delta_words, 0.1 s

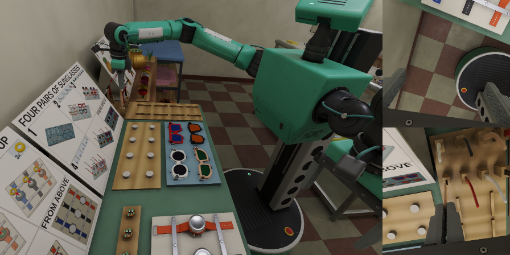R -261 374 816, 0 100 1, -13 -1 99, 3. L 292 301 216, 0 100 0, -30 0 95, 110. Base. Camera 524, 6 57 82, 99 -11 0

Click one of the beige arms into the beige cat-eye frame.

R right 21 up 17 near 22 tipaway 0 close 3 L right 0 tipaway 0
